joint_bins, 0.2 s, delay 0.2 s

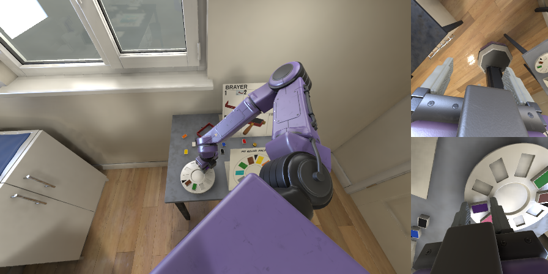R joints 108 59 29 126 53 56 56, 341 -270 30, 0 0 -100, 3 100 0, 39. L joints 170 -4 -13 99 31 -85 10, 468 310 437, 0 0 -100, 0 -100 0, 94. Torso joints 788. Base. Head -42 54. Camera 105 -49 735, 44 -39 -81, -67 -74 0

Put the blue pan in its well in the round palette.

136 132 126 132 131 132 123 107 128 128 128 128 128 128 128 255 128 128 128 128 128 128
